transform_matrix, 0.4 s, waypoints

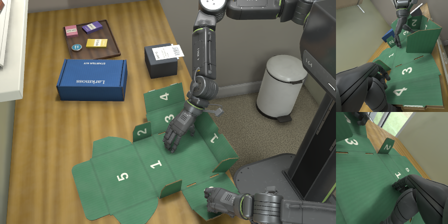R 554 -53 13, 3 1 -100, 91 42 3, 81, tips 13 -10 102, 17 88 105, 3 90 105, -11 90 102, -24 88 86. L 550 211 35, 8 -16 -98, -57 80 -18, 29, tips 13 -11 90, 13 -67 92, 5 -37 62, -8 -34 55, -18 -33 50. Base. Camera 857 609 958, -24 -63 -74, -94 34 1
right matrix: -0.419 0.908 0.031 0.554 0.908 0.419 0.012 -0.053 -0.003 0.034 -0.999 0.013; gripper: 0.081; thumb: 0.013 -0.010 0.102; index: 0.017 0.088 0.105; middle: 0.003 0.090 0.105; ring: -0.011 0.090 0.102; little: -0.024 0.088 0.086
left matrix: -0.819 -0.569 0.080 0.550 -0.574 0.803 -0.161 0.211 0.027 -0.178 -0.984 0.035; gripper: 0.029; thumb: 0.013 -0.011 0.090; index: 0.013 -0.067 0.092; middle: 0.005 -0.037 0.062; ring: -0.008 -0.034 0.055; little: -0.018 -0.033 0.050
base: 0.000 0.000 0.000

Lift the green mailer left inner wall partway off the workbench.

right matrix: -0.418 0.908 0.007 0.554 0.908 0.418 0.006 -0.053 0.003 0.008 -1.000 0.001; thumb: 0.017 -0.007 0.103; index: 0.018 0.089 0.104; middle: 0.004 0.090 0.107; little: -0.024 0.088 0.085
left matrix: -0.937 -0.349 -0.008 0.549 -0.341 0.920 -0.193 0.161 0.075 -0.178 -0.981 0.094; gripper: 0.028; index: 0.013 -0.068 0.091; ring: -0.008 -0.033 0.055; little: -0.017 -0.033 0.050
